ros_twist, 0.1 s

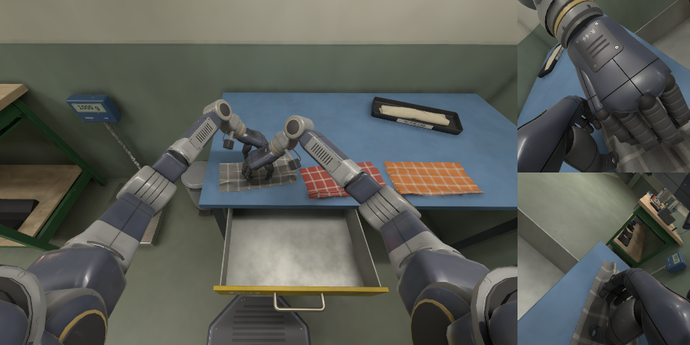R 523 0 895, 0 2 -100, -10 99 2, 43, tips 15 17 124, 21 76 125, 4 76 126, -13 77 122, -28 78 109. L 617 9 895, 0 -1 -100, -10 100 -1, 44, tips 15 -17 124, 21 -77 125, 4 -77 125, -13 -77 122, -28 -79 109. Base. Head 0 52. Camera 110 0 1462, 61 0 -79, 0 -100 0

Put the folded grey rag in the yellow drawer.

right_twist: {linear: {x: 0.000, y: 0.000, z: -0.030}, angular: {x: 0.00, y: 0.00, z: 0.00}}
right_gripper: {position: 0.044}
right_thumb: {thumb_x: 0.000, thumb_y: 0.000, thumb_z: 0.000}
right_index: {index_x: 0.000, index_y: 0.000, index_z: 0.000}
right_middle: {middle_x: 0.000, middle_y: 0.000, middle_z: 0.000}
right_ring: {ring_x: 0.000, ring_y: 0.000, ring_z: 0.000}
right_little: {little_x: 0.000, little_y: 0.000, little_z: 0.000}
left_twist: {linear: {x: 0.000, y: 0.000, z: -0.020}, angular: {x: 0.00, y: 0.00, z: 0.00}}
left_gripper: {position: 0.044}
left_thumb: {thumb_x: 0.000, thumb_y: 0.000, thumb_z: 0.000}
left_index: {index_x: 0.000, index_y: 0.000, index_z: 0.000}
left_middle: {middle_x: 0.000, middle_y: 0.000, middle_z: 0.000}
left_ring: {ring_x: 0.000, ring_y: 0.000, ring_z: 0.000}
left_little: {little_x: 0.000, little_y: 0.000, little_z: 0.000}
cmd_vel: {linear: {x: 0.000, y: 0.000}, angular: {z: 0.00}}
head: {pan: 0.00, tilt: 0.00}
